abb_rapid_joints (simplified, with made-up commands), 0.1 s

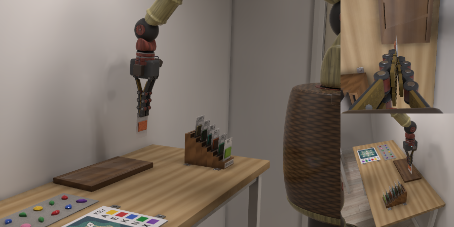R joints -7 36 27 75 0 38 -89, 707 82 995, 5 1 -100, 99 10 6, 0. Torso joints 382. Camera -361 1386 1268, 58 -80 -16, -81 -59 1
MoveAbsJ [-6.8,36.5,26.9,74.6,0.0,38.4,-88.8], v10, fine, tool0;
g_MoveTo 0.0;
Set_torso [382.4];

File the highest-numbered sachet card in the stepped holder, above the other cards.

MoveAbsJ [-2.9,31.8,28.4,79.6,-0.3,38.0,-92.9], v400, fine, tool0;
